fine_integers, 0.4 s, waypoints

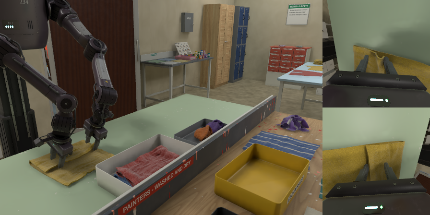R 405 -53 30, -40 -2 -91, -91 -5 41, 46. L 388 132 29, -41 -2 -91, 91 5 -41, 46. Base. Camera 1314 -481 562, -60 74 -31, 78 63 0
40460,-5267,3005,20418,-19292,-4082,4592,38785,13164,2932,-19342,-20438,4393,4578,0,0,0

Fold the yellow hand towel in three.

40194,-5333,3012,20272,-19487,-4080,4592,38707,13154,2960,-19301,-20462,4331,4591,11,11,-1
